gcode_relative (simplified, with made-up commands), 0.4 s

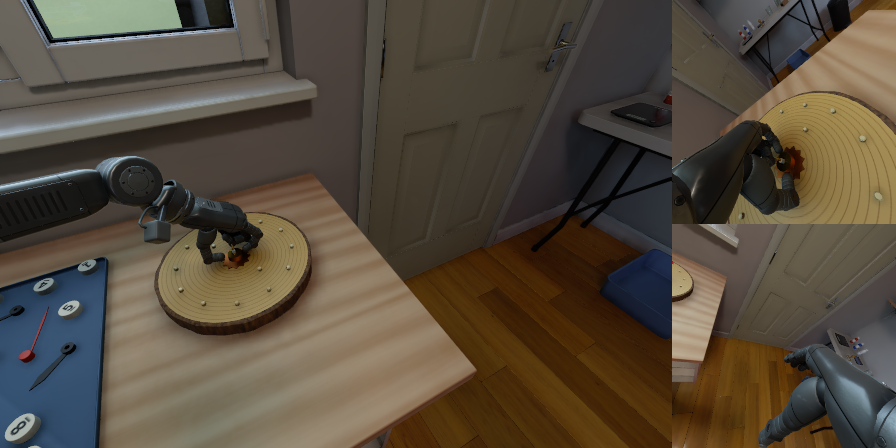R 299 -379 362, 0 0 -100, 100 0 0, 96, tips 15 -12 123, 21 106 124, 4 106 125, -13 107 122, -28 104 102. L 579 224 34, 0 1 -100, -53 85 1, 19, tips 17 -23 107, 17 -70 108, 7 -43 74, -10 -40 66, -21 -39 59. Base. Head 3 29. Camera 186 4 463, 75 5 -66, 5 -100 -1

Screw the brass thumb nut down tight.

T1 G91 G1 X0.4 Y-0.1 Z-0.1
T2 G91 G1 X-1.5 Y1.3 Z-1.2 A0.1 B0.2 C27.7 S19.5
